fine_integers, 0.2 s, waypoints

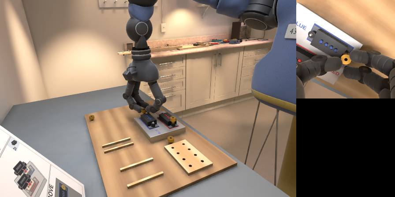R 576 -218 55, 0 0 -100, 54 -84 0, 6, tips 0 -17 158, 15 16 160, -15 7 158. Camera 749 333 319, -30 -89 -36, -94 34 -6
57572,-21850,5454,30126,8883,-2,558,0,-1707,15808,1517,1550,15986,-1517,651,15763

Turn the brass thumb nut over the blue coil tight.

57520,-21614,5424,31267,2722,47,0,0,-906,15359,1517,802,15639,-1517,404,15617
